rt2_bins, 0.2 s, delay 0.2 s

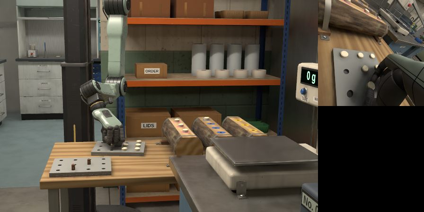R 102 -434 814, 0 0 -100, 70 -71 0, 7, tips 22 36 128, 24 73 130, 8 52 84, -13 48 74. Base. Camera 294 -2102 1302, 0 98 -18, 100 0 1

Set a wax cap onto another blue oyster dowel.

0 139 128 157 128 128 128 247 128 128 128 128 128 128 128 128 127 128 129 127 128 128 128
